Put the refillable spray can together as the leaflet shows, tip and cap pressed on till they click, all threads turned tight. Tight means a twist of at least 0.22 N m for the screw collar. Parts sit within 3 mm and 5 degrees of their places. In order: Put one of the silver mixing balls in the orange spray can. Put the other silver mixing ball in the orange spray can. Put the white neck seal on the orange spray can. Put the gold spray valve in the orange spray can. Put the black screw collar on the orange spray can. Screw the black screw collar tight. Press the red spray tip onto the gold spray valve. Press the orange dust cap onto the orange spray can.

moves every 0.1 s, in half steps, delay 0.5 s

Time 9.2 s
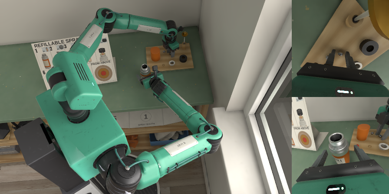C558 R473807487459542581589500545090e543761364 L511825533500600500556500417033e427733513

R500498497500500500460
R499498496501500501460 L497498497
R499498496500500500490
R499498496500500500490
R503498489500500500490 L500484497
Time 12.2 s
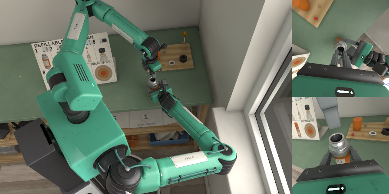C558 R484807465459542581589500545057e553760342 L485784463500600500555500417014e411707515

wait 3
L496510493
L493524490
L494532491
L499530496500500500518
L500518497
hold
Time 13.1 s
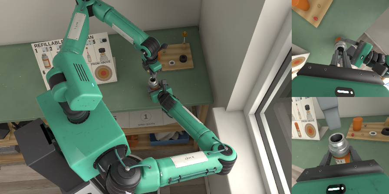C558 R484807465459542581589500545057e553760342 L486784463500600500555500417014e412707515

hold
L499494499
L500476503
L504462516
L511476548501500499503e477490503
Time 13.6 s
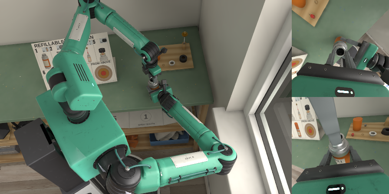C558 R484807465459542581589500545057e553760342 L485791462500600499555500417032e413710516

L518502581e472502505
L523518598
L524526602501500501500
L523528601
L523528601
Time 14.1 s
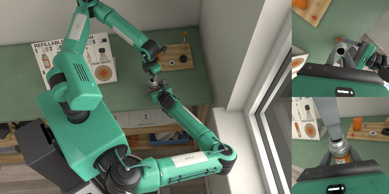C558 R484807465459542581589500545057e553760342 L485787464500600500555500417032e411709516

L523528601
L523528601
L523528601e518512499
L524528599
L524526599
